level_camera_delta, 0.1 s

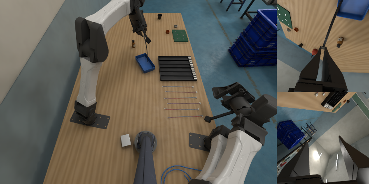R 385 519 298, 11 32 94, -81 -51 27, 75. L 30 466 666, 22 81 54, -92 36 -17, 9. Camera 629, 0 86 51, 100 0 0

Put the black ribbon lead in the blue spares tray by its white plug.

R500500500 L505516493496502501496
